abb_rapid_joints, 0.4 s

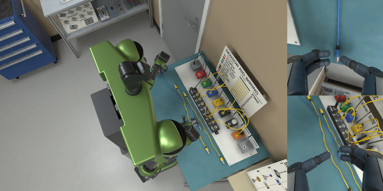R joints -14 -33 131 33 -95 21, 318 -65 977, 57 40 -72, 82 -36 45, 20, tips 0 -19 129, 12 18 130, -12 19 131. L joints 36 -9 105 -22 -114 -42, 317 430 876, 22 8 -97, -98 3 -22, 21, tips 0 20 129, 12 -19 130, -12 -18 131. Torso joints 749. Base. Camera 8 -379 2434, 6 40 -92, 92 -38 -11
T_ROB_R: MoveAbsJ [-13.8,-32.7,131.4,33.0,-94.9,21.1], vmax, fine, tool0;
T_ROB_R: g_MoveTo 20.2;
T_ROB_R: Set_thumb [0.0,-18.9,129.1];
T_ROB_R: Set_index [11.5,18.2,130.5];
T_ROB_R: Set_middle [-11.5,18.6,131.0];
T_ROB_L: MoveAbsJ [36.3,-9.5,104.6,-21.6,-113.7,-41.6], vmax, fine, tool0;
T_ROB_L: g_MoveTo 21.3;
T_ROB_L: Set_thumb [0.0,20.0,129.3];
T_ROB_L: Set_index [11.5,-18.8,130.5];
T_ROB_L: Set_middle [-11.5,-18.0,130.9];
Set_torso [748.9];
Set_base [0.0,0.0,0.0];

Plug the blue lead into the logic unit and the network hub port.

T_ROB_R: MoveAbsJ [-25.0,-16.2,119.7,11.7,-111.0,36.2], vmax, fine, tool0;
T_ROB_R: Set_thumb [0.0,-19.1,129.2];
T_ROB_R: Set_index [11.5,18.3,130.4];
T_ROB_R: Set_middle [-11.5,18.7,130.9];
T_ROB_L: g_MoveTo 21.0;
T_ROB_L: Set_thumb [0.0,19.1,129.3];
T_ROB_L: Set_index [11.5,-19.2,131.3];
T_ROB_L: Set_middle [-11.5,-17.9,131.0];
Set_base [0.0,-0.1,0.0];
